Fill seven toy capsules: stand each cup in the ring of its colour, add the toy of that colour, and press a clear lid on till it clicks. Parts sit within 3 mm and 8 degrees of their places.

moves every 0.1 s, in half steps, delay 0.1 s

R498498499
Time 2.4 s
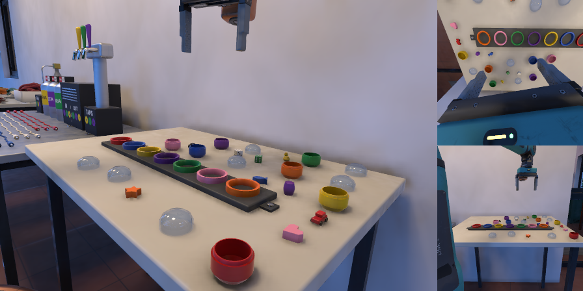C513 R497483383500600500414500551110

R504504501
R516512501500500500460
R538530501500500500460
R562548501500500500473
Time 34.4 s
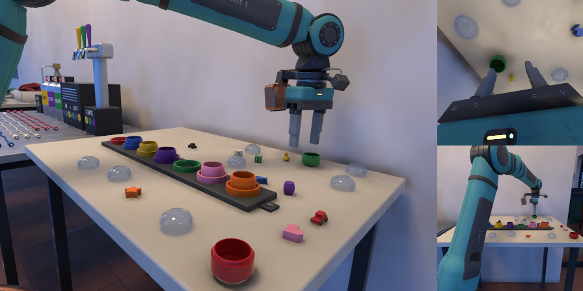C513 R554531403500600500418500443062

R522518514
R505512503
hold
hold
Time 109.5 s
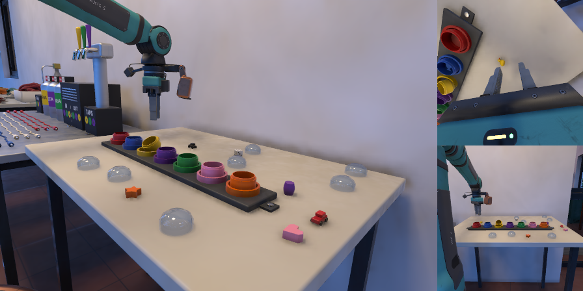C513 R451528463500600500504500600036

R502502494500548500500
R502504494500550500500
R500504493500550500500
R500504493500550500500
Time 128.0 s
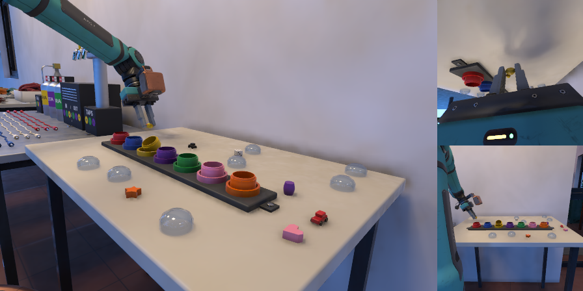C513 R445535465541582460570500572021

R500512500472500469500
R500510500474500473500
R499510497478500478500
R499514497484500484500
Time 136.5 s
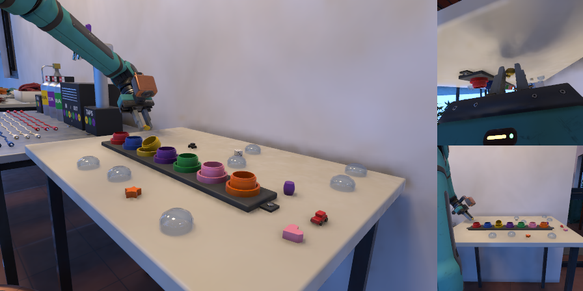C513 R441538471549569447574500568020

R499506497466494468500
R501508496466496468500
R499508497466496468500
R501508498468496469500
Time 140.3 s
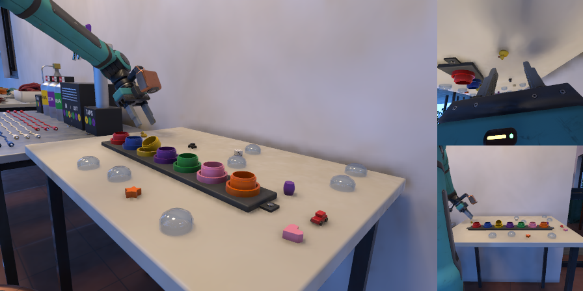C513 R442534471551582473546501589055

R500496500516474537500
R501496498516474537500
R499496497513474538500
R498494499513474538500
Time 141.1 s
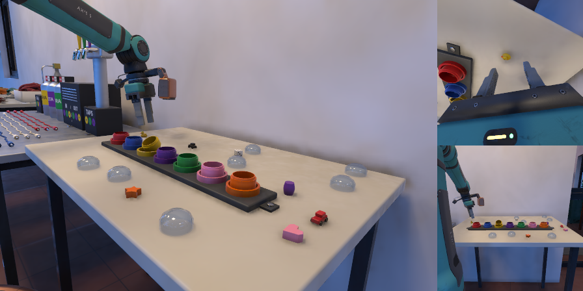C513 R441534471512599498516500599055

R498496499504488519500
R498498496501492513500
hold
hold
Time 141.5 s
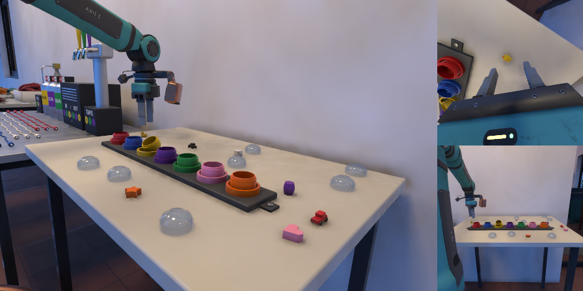C513 R441533471500600500508500600055

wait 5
R497498501
hold
hold
hold
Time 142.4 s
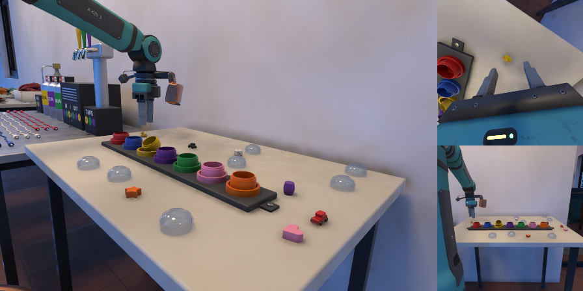C513 R441533471500600500508500600055

hold
R499482497
R500468493499496497507
R508454469501484491500
R517456442502472487500
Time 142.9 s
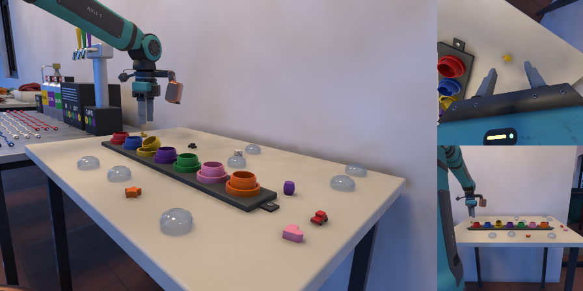C513 R441531471500600500508500600062

R526466414502462482500
R531482400501458481500
R533492392502458479500
R534498391503458481500
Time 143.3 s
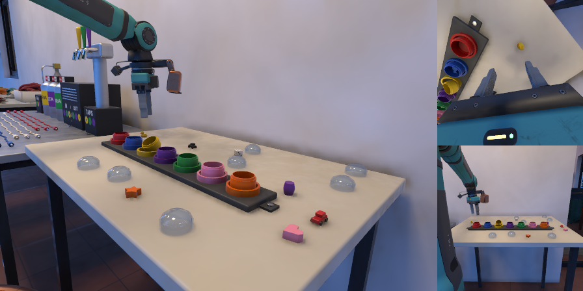C513 R446526458510599502486499599062

R533498390504456479500
R533498390506456480500
R533498390506456480500
R533498390508458481500
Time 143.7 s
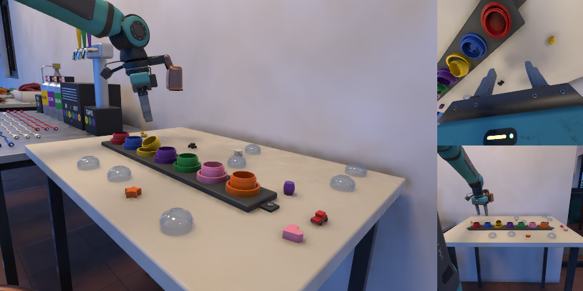C513 R452526439520598509461499592062

R533498390511458481500
R533498392512458482500
R531502400511460483500
R525506416509466487500
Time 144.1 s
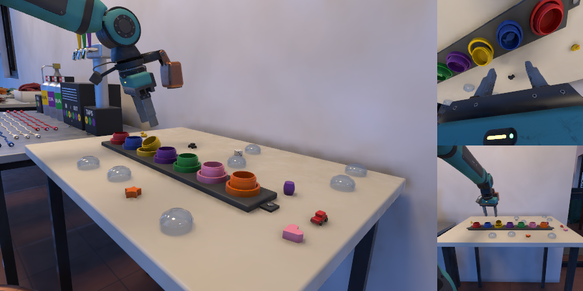C513 R457526421526594521440499580062

R518514440506476492500
R510516463502486494500
R505514482
hold
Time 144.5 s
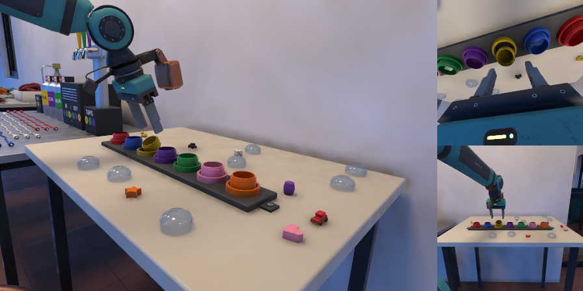C513 R460528412527592528430499571062

hold
hold
hold
R498506499
R498516499
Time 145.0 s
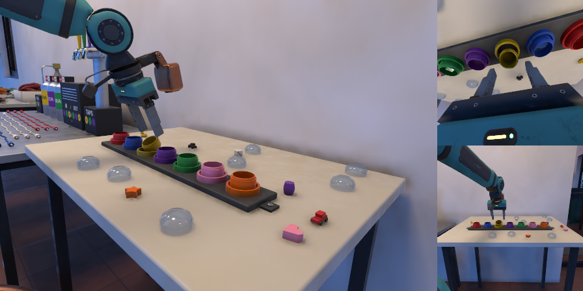C513 R461529411528592527429500570062

R498528499
R499534497
R498532496
R498524496
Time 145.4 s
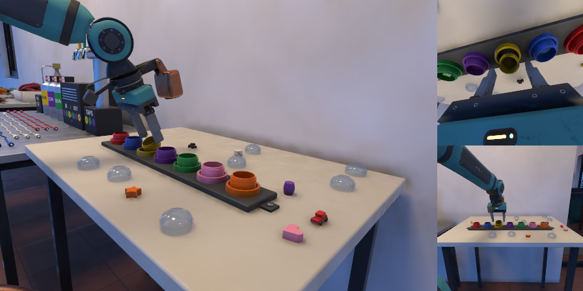C513 R461534411528592527429500571062

R498514499
hold
hold
hold
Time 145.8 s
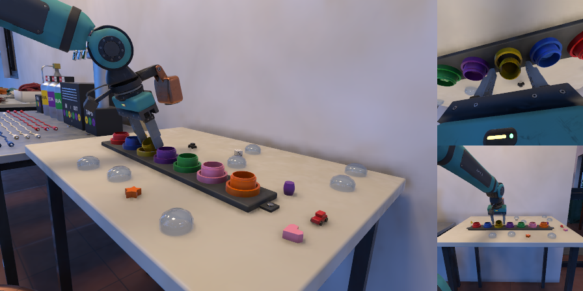C513 R461536411528592527429500571062

R499498497502500501478
hold
hold
R498498499
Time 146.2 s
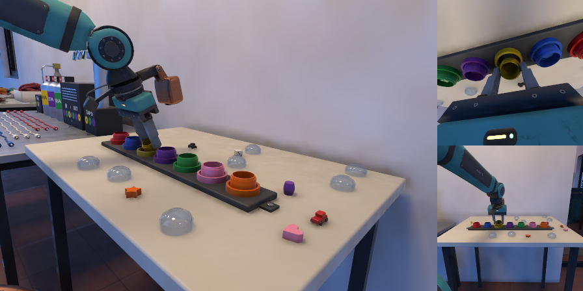C513 R461536411527592528429500570043

R498494499501500498497
R498488499
R498486499494500506500
R498490496483500515500
R498496496473500526500
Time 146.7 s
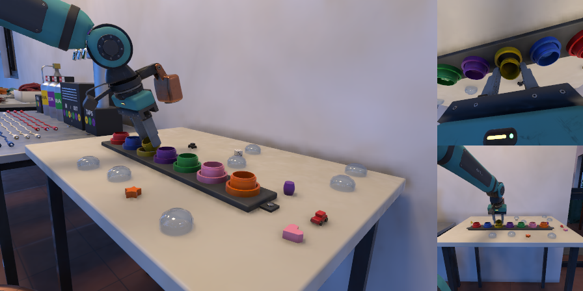C513 R460535411527592528429500570042

R496498495470500530500
R494500494468500534500
R494498494466500533500
R494498494466500533500
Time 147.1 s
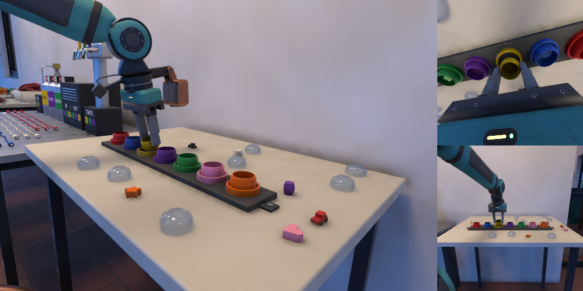C513 R460535410512598512429500570042

R494498494466500533500
R496502495472500527500
R497508498483500518500
R497510498
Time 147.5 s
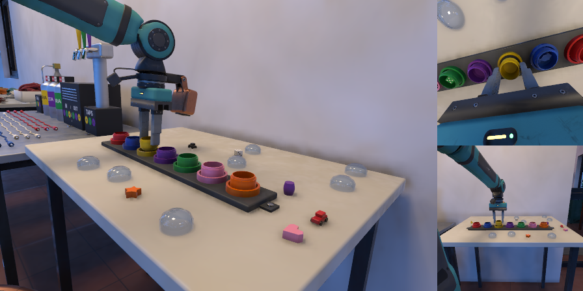C513 R460535410492599492429500570042

R497510498
R497506498
hold
R498500499500500500520
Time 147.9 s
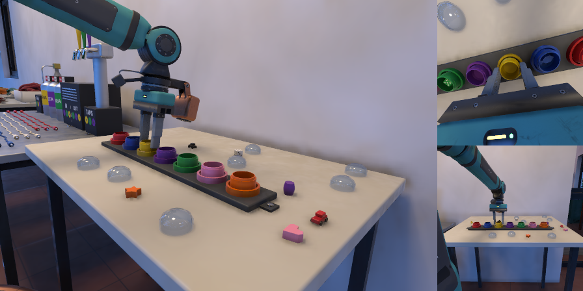C513 R459537409490599490429500570042

hold
hold
hold
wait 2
R498484499
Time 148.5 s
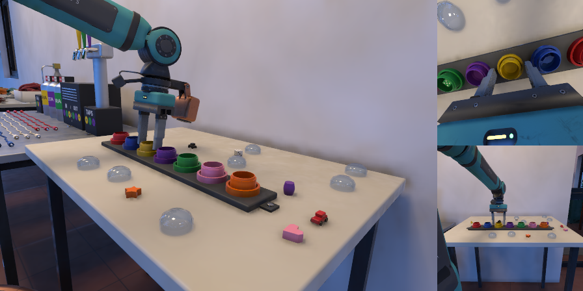C513 R459537409490599490429500570062

R499470494501498498482
R502456472502488497500
R506452441505478496500
R509464410505470496500
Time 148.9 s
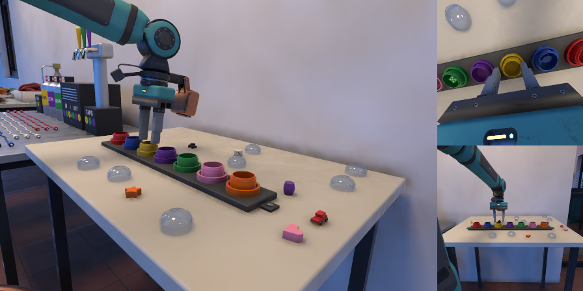C513 R460533407491599491427500568044

R513478386506468494500
R514492375506466494500
R514498370506466494500
R514498370506464494500
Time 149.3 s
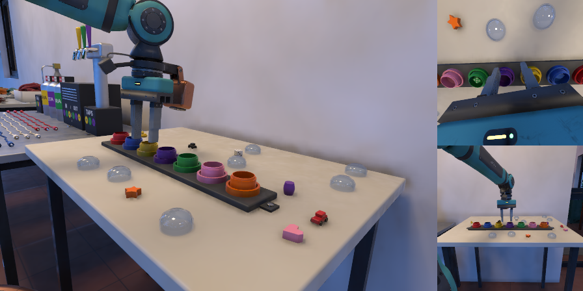C513 R462529386496600494414499551044

R514500370506464494500
R514500370505464496500
R514504375507466497500
R512516392507470497500
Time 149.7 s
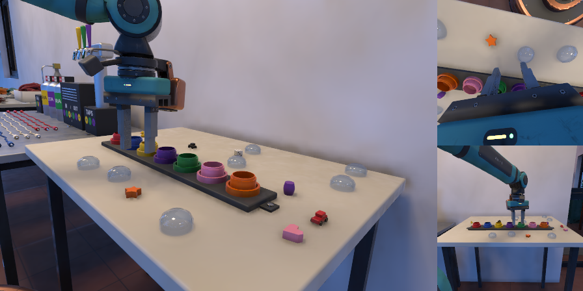C513 R465530368499600498406500535044

R508530416504476498500
R506536448501484498500
R502532475
R501520491
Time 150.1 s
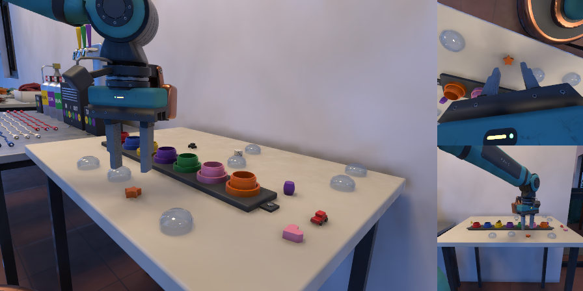C513 R466535355500600500402500521044

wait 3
R498498499
hold
hold
R498512499500498500500
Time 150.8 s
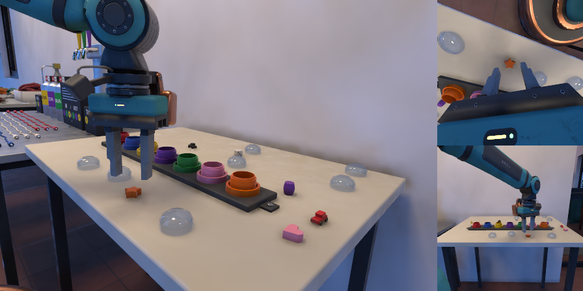C513 R466536354500600500402500521044

R498526499500496500500
R498534499
R498530499501496498500
R498520499
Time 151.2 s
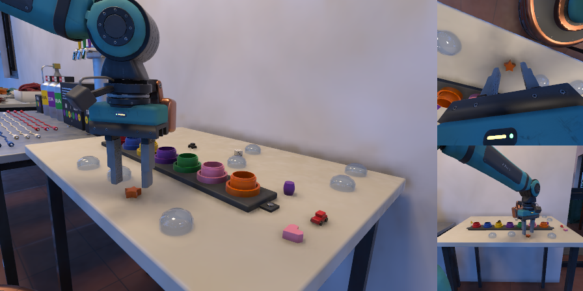C513 R466541354500600500402500519044

R498510499500498500480
R498502499500500500500
R498500499
R498500499500500500496
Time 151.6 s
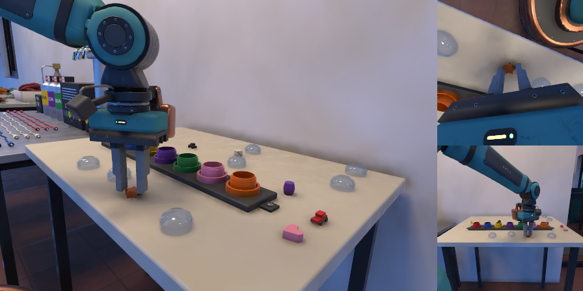C513 R466543354500600500402500519025

R498496499
R498482499
R504462501
R528436502
R558422503
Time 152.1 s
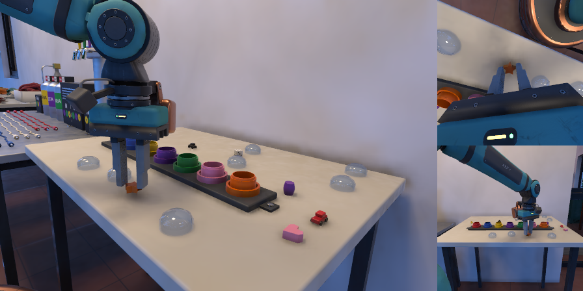C513 R468538354500600500402500519025

R596434504
R622458505
R638482506
R643494506
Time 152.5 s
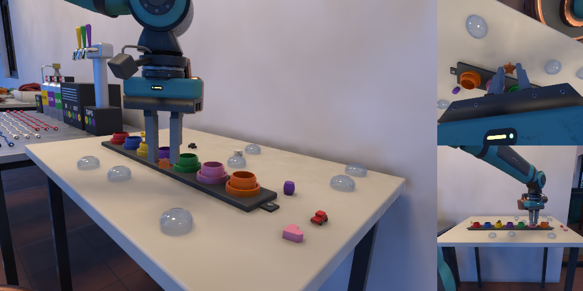C513 R486529355499600500402499519025

R635498506
R623502507
R597512507
R570522503
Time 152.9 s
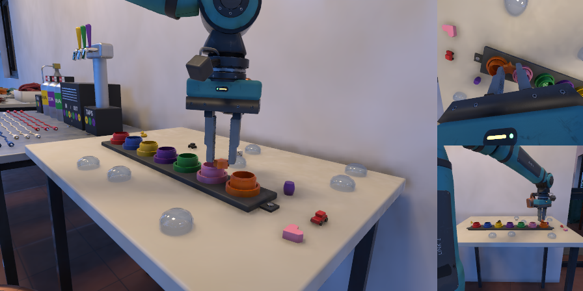C513 R507530357499600500402499519025

R538528501
R517524499
R503516499
hold
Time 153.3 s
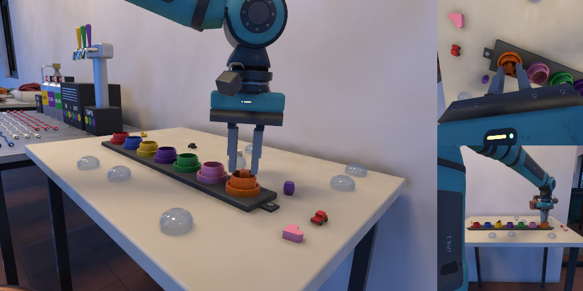C513 R513534357500600500402500519025

hold
R497496501501500498517
hold
hold
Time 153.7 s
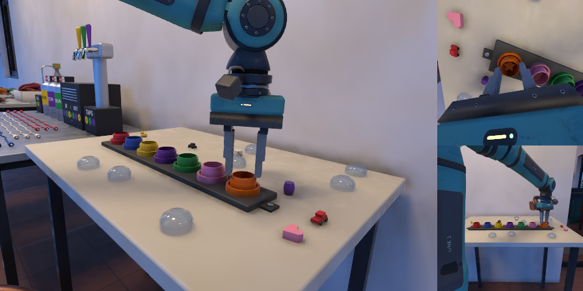C513 R512535357500600500402500519042

R498498499
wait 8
R497496501
hold
hold
R501484491500496500500
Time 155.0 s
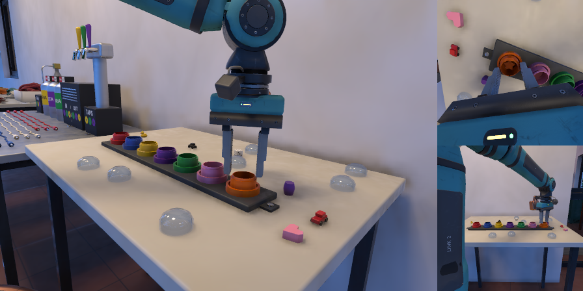C513 R513535357500600500402500519042

R507474478500490500500
R519474446500480500500
R533482414500470500500
R547490387500462500500
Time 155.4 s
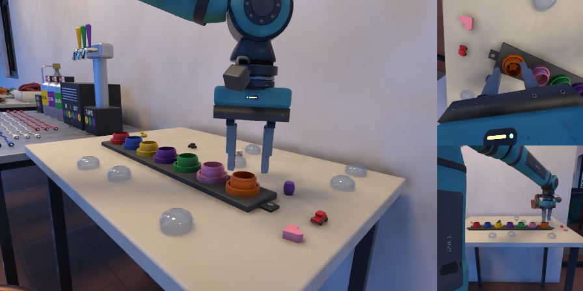C513 R515531352500600500401500512042

R552496379500458500500
R549506386498460499500
R540516404498466499500
R525526437498478499500
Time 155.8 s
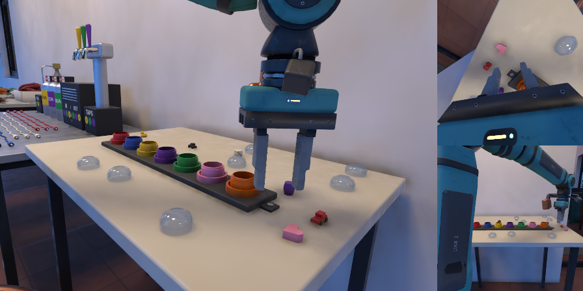C513 R524532331500600501401500486042

R511528466
R502520489
hold
hold
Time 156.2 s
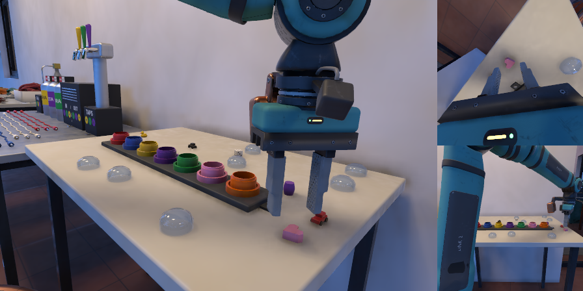C513 R526536327500600500402500481042

hold
hold
R498512499
R497526498
R497534498
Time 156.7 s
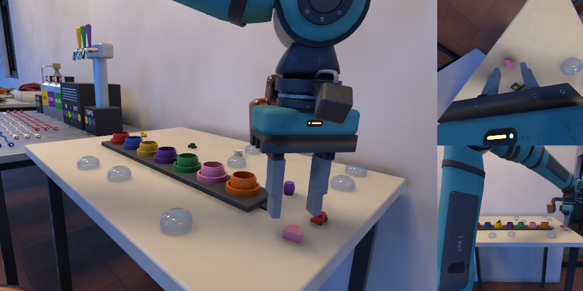C513 R526538327500600500402500482042

R498530499
R498518499
R498508499500498500480
R498502499
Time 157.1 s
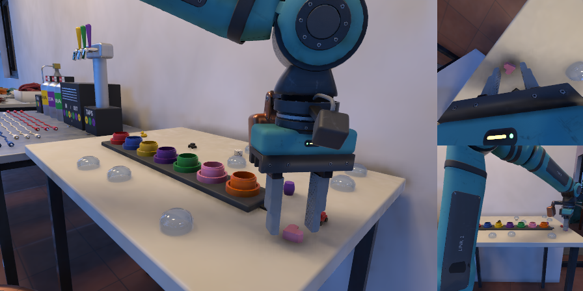C513 R526542327500600500402500481042

R497500501
R497500501
R497496501
R497482501
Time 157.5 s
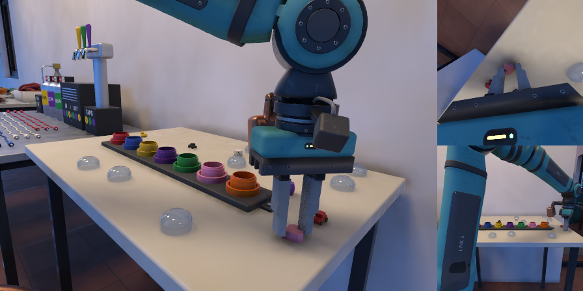C513 R526543327500600500402500481024

R496466502
R485440519500502500497
R472424539
R454430568
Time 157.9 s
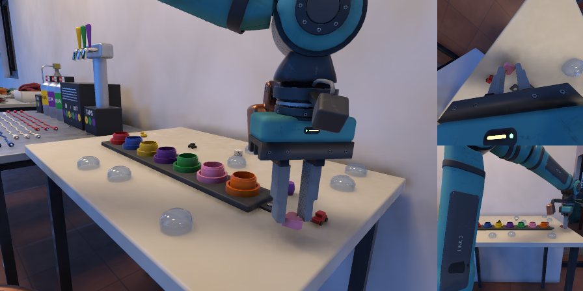C513 R524535330500600500402500481024

R442450591
R432476606
R427488613
R426494614
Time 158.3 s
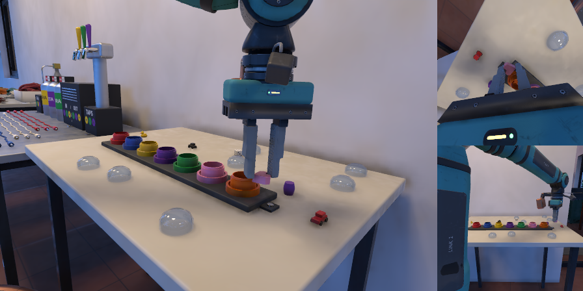C513 R516529343500600500402500482024

R428498611
R434500603
R441504593
R453514570
